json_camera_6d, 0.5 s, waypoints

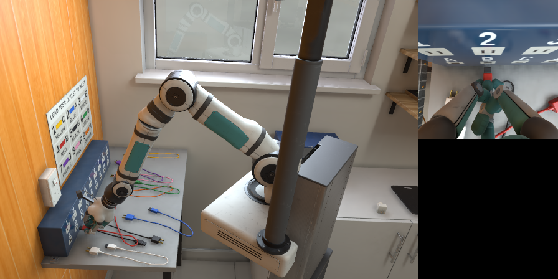R -449 324 1241, -62 68 39, 64 15 75, 13, tips 0 23 109, -22 10 83, 10 8 144, 4 -7 129, -12 -8 144. Base. Camera 944, 5 -88 -48
{"arm": {"position": [-0.449, 0.324, 1.241], "rotation": [-0.449, -0.717, 0.533, 0.642, 0.155, 0.751], "gripper": 0.013, "thumb": [0.000, 0.023, 0.109], "index": [-0.022, 0.010, 0.083], "middle": [0.010, 0.008, 0.144], "ring": [0.004, -0.007, 0.129], "little": [-0.012, -0.008, 0.144]}, "base": [0.000, 0.000, 0.000]}

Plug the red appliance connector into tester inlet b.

{"arm": {"position": [-0.464, 0.323, 1.241], "rotation": [-0.451, -0.716, 0.534, 0.646, 0.152, 0.748], "gripper": 0.017, "thumb": [0.000, 0.028, 0.100], "index": [-0.020, 0.007, 0.094], "middle": [-0.005, -0.006, 0.131], "ring": [0.008, -0.011, 0.123], "little": [0.005, 0.003, 0.132]}, "base": [0.000, 0.000, 0.000]}
